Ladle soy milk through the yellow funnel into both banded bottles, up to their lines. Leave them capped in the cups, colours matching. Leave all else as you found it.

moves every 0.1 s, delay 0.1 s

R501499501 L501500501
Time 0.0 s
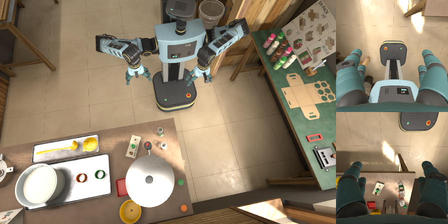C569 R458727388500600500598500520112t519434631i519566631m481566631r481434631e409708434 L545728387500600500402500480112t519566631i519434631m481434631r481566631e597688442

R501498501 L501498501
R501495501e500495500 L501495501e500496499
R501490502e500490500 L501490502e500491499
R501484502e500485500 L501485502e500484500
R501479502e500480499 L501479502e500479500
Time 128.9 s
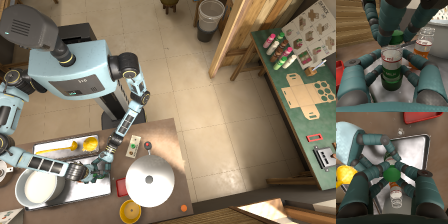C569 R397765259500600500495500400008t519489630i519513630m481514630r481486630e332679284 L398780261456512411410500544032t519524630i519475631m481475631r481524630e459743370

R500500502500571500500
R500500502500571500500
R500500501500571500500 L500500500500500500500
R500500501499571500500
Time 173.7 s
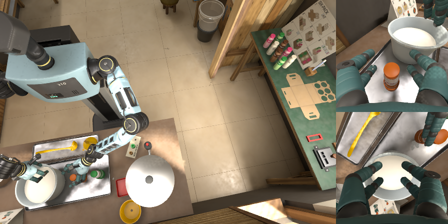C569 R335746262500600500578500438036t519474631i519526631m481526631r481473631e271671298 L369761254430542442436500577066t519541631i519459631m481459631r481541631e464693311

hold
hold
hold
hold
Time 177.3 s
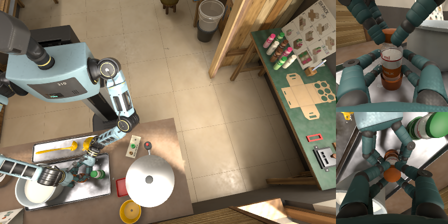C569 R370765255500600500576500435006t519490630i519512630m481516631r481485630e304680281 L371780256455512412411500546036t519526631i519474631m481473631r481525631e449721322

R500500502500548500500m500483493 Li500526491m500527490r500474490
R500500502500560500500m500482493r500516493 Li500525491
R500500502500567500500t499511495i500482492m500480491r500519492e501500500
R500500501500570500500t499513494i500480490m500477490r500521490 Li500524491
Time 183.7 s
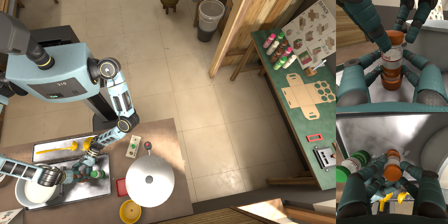C569 R370766254500600501401500484029t519477631i519523631m481522631r481477631e304682281 L370780255455513412411500546033t519525630i519475630m481475631r481524631e449721322

R500499501499501500500t500505500i500495500m500494500r500506500
hold
Rt500505500i500495500r500506500
R500499500t500505500i500495500m500494500r500506500
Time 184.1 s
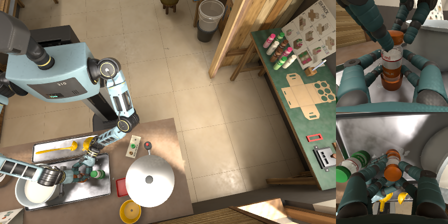C569 R370766254500600500401500485022t519482631i519519631m481518631r481482631e304682281 L370780255455512412411500546033t519525630i519475630m481475631r481524631e449721322

Rt500505500i500495500m500494500r500506500
Rt500506500i500499500m500499500r500506500
Rt500504499i500494498m500494498r500506498
R500499501499503500500t500509495i500484493m500483492r500515493
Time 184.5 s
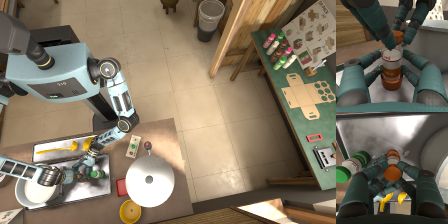C569 R370766254500600500401500485016t519486632i519518632m481517632r481486632e304682281 L370780255455513412411500546033t519525630i519475630m481475631r481524631e449721322

R500500501499515500500t500514493i500474488m500473487r500523488
R500499501500530500500t500515492i500474487m500472486r500524487
R500499501500548500500m500474487
R501499501500560500500m500476487
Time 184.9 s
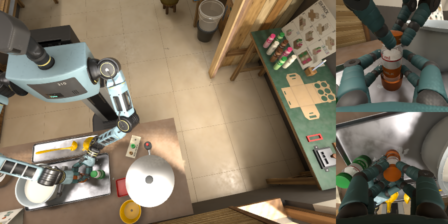C569 R370766254500600500400500506011t519487630i519515631m481513631r481489631e304682281 L370780255455512412411500546033t519525630i519475631m481475631r481524631e449721322

R501499501500567500500i500476488
R501499501500570500500e501501500
R500499501500571500500 L500500501
R500499501500571500500
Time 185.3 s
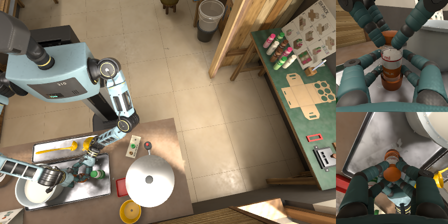C569 R370766254500600500432500574011t519488630i519515630m481513631r481489631e304683282 L371780255454512412411500546033t519525630i519475631m481475631r481524631e449721322

R500499501500571500500
R500499501500571500500
R500499501500571500500
R500499501500570500500e501502500
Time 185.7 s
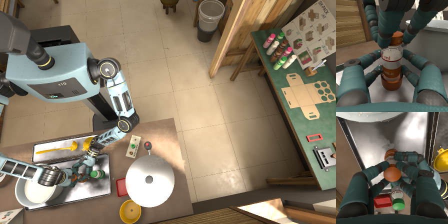C569 R370766254500600500508500600011t519488630i519515630m481513631r481489631e304684282 L371780256454512412411500546033t519525630i519475631m481475631r481524631e449721322

R500499501500565500500
R501498501500557500500
R500498501500539500500
R500498501 Li500528489m500527490r500477491
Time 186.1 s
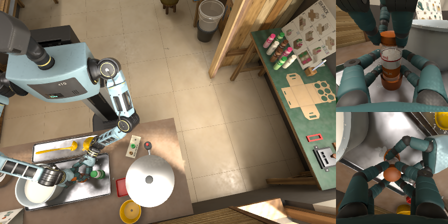C569 R370766254500600500571500570009t519488630i519513630m481513630r481489630e304685282 L370780256454512412412500547034t519523630i519474631m481474631r481522630e449721322

R500498501499509500500
hold
hold
Lt500487497i500528489m500529489r500479493
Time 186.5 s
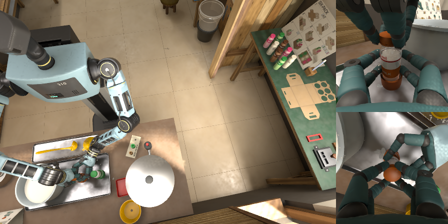C569 R370766254500600499578500562009t519488630i519513630m481513630r481490630e304685282 L370780256453513413412500547033t519523630i519473632m481474631r481522629e450721322

hold
hold
hold
R499497500
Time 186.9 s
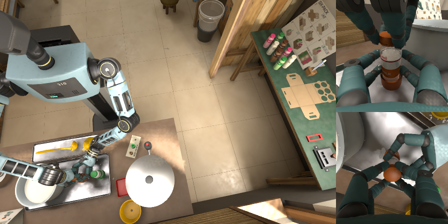C569 R370766254500600499578501562009t519488629i519513630m481513630r481490630e304685282 L370780256453513413412500547033t519523630i519473632m481474631r481522629e450721322

hold
hold
hold
Rt500507497i500489495m500487495r500511495 Lt500494499i500515496m500515496r500489498
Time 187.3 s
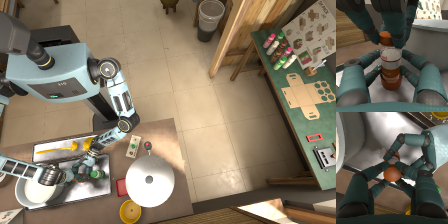C569 R370766254500600499578500562009t519488629i519513630m481513630r481490630e303685282 L370780256453513413412500547033t519523630i519473632m481474631r481522629e450721321

Rt500501500i500499500m500501500r500500499 Lt500500499i500501500m500501500r500501500
Rt500498500i500502500m500502500r500498500 Lt500502500i500498500m500498500r500502500
Rt500496500i500504500m500504500r500496500 Lt500504500i500497500m500496500r500504500
Rt499489500i500511500m500511500r500488500 Lt500511501i500491499m500490500r500510501
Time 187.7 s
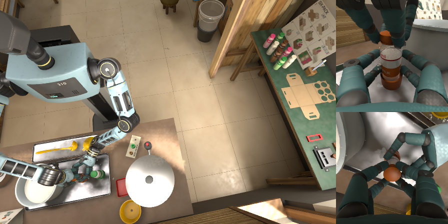C569 R370766254500600499579500561012t520486630i519515630m481514631r481487631e303685282 L370780256454513412412500547038t519525630i519471632m481471631r481525629e449721322

Rt499473501i500526500m500527500r500472500 Lt500518500i500485499m500485499r500519501
Rt499478501i500527499m500527499 Lt500514500i500489499m500489499r500516501
Rt500487501i500515500m500515500r500485500 Lt500507500m500494500r500509501
Rt500498500i500504500m500504500 Lm500498500
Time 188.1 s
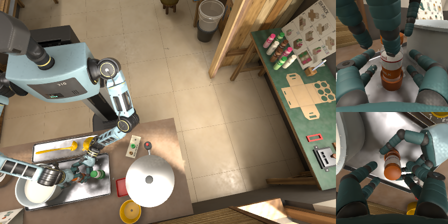C569 R370766254500600499579500561059t519463631i519538631m481538631r481464631e303685282 L370780255455512412411500546066t519541631i519459631m481459631r481541631e449721322

hold
hold
Ri500499500m500499500
R500498501 L501499503
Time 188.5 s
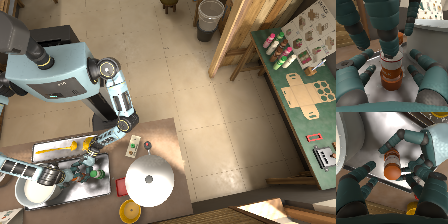C569 R370766254500600499579500561061t519462631i519539631m481539631r481462631e303685282 L370780255455512412411500546068t519542631i519458631m481458631r481542631e449721322

R500496501 L502498505
R500488501 L506496512
R500477501 L511493523
R496466503 L518490534
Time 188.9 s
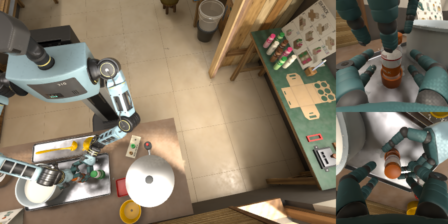C569 R370763254500600499579500561060t519462631i519539631m481539631r481462631e303684282 L371779258455513412411500546068t519542631i519458631m481458631r481542631e450721322

R490459507 L523487544
R480458511 L525485547
R468462517 L524486547e532493513
R460468520501500500500 L520488539
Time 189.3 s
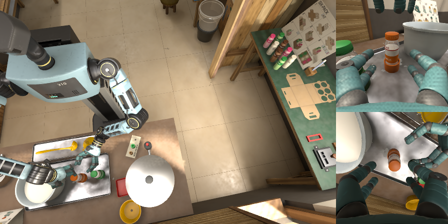C569 R366751256500600499579501561060t519462631i519539631m481539631r481462631e297679283 L379775272455513412411500546068t519542631i519458631m481458631r481542631e461720326

R456474522 L514491528
R462480519e465488519 L508495516
R472487515 L504498508
R484492509
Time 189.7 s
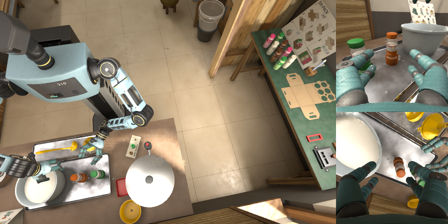C569 R352742262501600499580500561060t519462631i519539631m481539631r481462631e283674289 L383773281455513412411500546068t519542631i519458631m481458631r481542631e468718329

R493496505
hold
hold
L500499501
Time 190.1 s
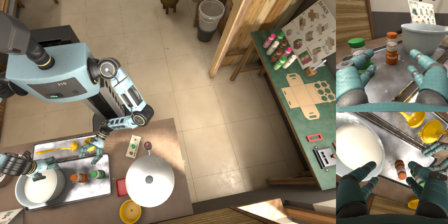C569 R350741264500600500579500561060t519462631i519539631m481539631r481462631e279672291 L384773281455512412411500546068t519542631i519458631m481458631r481542631e468718329

hold
hold
hold
R500500501
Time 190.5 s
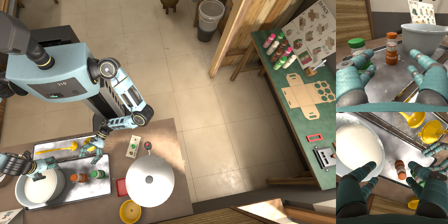C569 R349741264500600500579500561060t519462631i519539631m481539631r481462631e279672291 L383772281455512412411500546068t519542631i519458631m481458631r481542631e468718329

R500501501
hold
hold
hold
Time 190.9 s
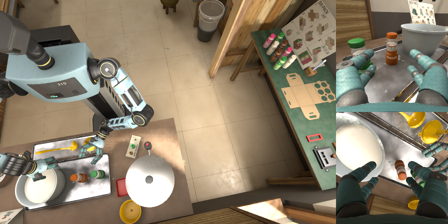C569 R349741264500600500579500561060t519462631i519539631m481539631r481462631e279673291 L383772281455512412411500546068t519542631i519458631m481458631r481542631e468718329

L501496504
L502491509
L505481519
L508472529
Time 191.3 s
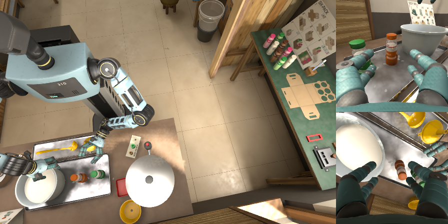C569 R349741264500600500579500561060t519462631i519539631m481539631r481462631e279673291 L384771282455513412411500546068t519542631i519458631m481458631r481542631e469718330

L509465535
L509464536
L507470529
L505479520e510493505
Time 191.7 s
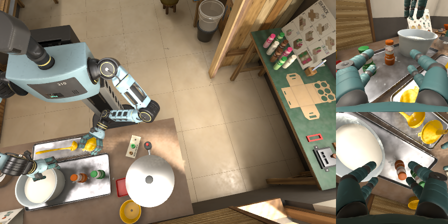C569 R349741264500600500579500561060t519462631i519539631m481539631r481462631e279673291 L387760293455513412411500546068t519542631i519458631m481458631r481542631e476714333

L503489511
hold
hold
hold
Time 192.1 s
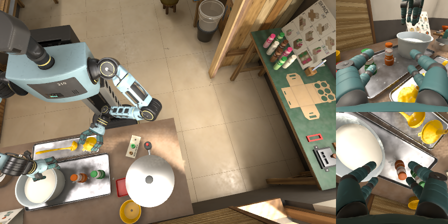C569 R349741264500600500579500561060t519462631i519539631m481539631r481462631e279672291 L388756297455513412411500546068t519542631i519458631m481458631r481542631e479713335

hold
hold
hold
hold
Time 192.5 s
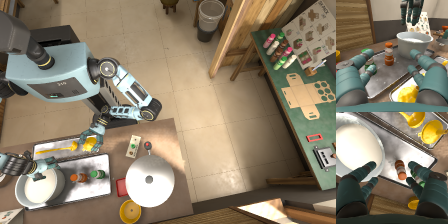C569 R349741264500600500579500561060t519462631i519539631m481539631r481462631e279672291 L388756297455512412411500546068t519542631i519458631m481458631r481542631e479713335

hold
hold
hold
hold
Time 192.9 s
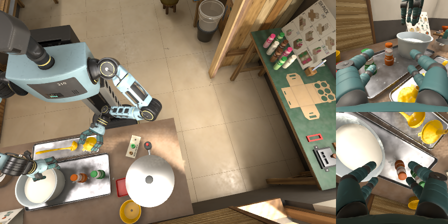C569 R349741264500600500579500561060t519462631i519539631m481539631r481462631e279672291 L388756297455512412411500546068t519542631i519458631m481458631r481542631e479713335

hold
hold
hold
hold
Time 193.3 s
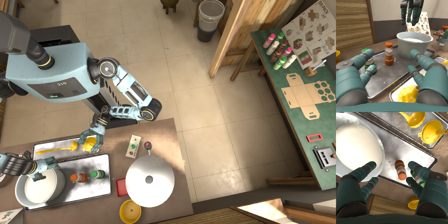C569 R349741264500600500579500561060t519462631i519539631m481539631r481462631e279672291 L388756297455512412411500546068t519542631i519458631m481458631r481542631e479713335

done
